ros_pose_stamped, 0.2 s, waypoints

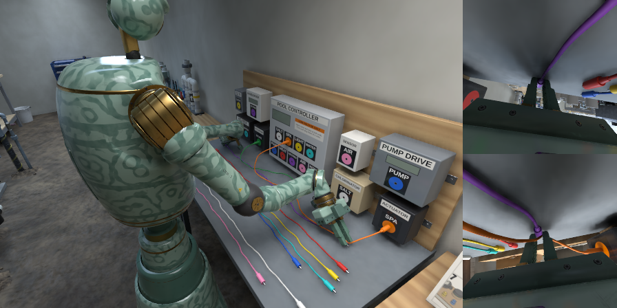R 507 -403 21, 2 -72 -69, 100 2 1, 13. L 500 453 16, -1 71 -70, -100 0 2, 12. Base. Camera -39 -735 655, 38 79 -48, 89 -46 -6
right_pose: {position: {x: 0.5074, y: -0.4026, z: 0.0206}, orientation: {x: 0.645, y: 0.657, z: -0.269, w: 0.283}}
right_gripper: {position: 0.0133}
left_pose: {position: {x: 0.4997, y: 0.4526, z: 0.0157}, orientation: {x: -0.649, y: 0.655, z: 0.278, w: 0.269}}
left_gripper: {position: 0.0124}
base: {forward: 0.0000, left: 0.0000, turn_left: 0.000}

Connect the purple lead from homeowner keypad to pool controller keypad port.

right_pose: {position: {x: 0.5028, y: -0.3995, z: 0.0153}, orientation: {x: 0.644, y: 0.662, z: -0.270, w: 0.271}}
right_gripper: {position: 0.0002}
left_pose: {position: {x: 0.4987, y: 0.4526, z: 0.0152}, orientation: {x: -0.646, y: 0.660, z: 0.277, w: 0.266}}
left_gripper: {position: 0.0000}
base: {forward: -0.0001, left: 0.0000, turn_left: 0.000}
